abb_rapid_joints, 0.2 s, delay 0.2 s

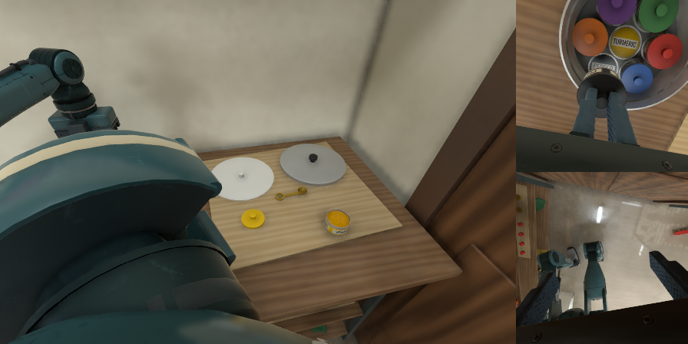R joints 105 62 -78 125 111 -107 66, 338 -238 251, 0 0 -100, 1 -100 0, 110. L joints 93 141 -84 100 89 -99 24, 26 649 148, -1 -1 -100, 91 -41 -1, 14. Torso joints 347. Base. Head 55 40. Camera 77 70 485, 43 63 -65, 82 -57 0
T_ROB_R: MoveAbsJ [104.7,61.7,-77.8,124.6,110.7,-106.5,66.2], vmax, fine, tool0;
T_ROB_R: g_MoveTo 110.0;
T_ROB_L: MoveAbsJ [92.6,141.5,-83.8,99.9,89.2,-98.7,24.3], vmax, fine, tool0;
T_ROB_L: g_MoveTo 14.0;
Set_torso [347.5];
Set_base [0.0,0.0,0.0];
Set_head [55.4,40.3];

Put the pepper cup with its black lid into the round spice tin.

T_ROB_L: MoveAbsJ [93.2,141.6,-85.8,100.3,88.3,-97.1,24.5], vmax, fine, tool0;
T_ROB_L: g_MoveTo 0.0;
Set_base [-0.1,0.1,0.0];
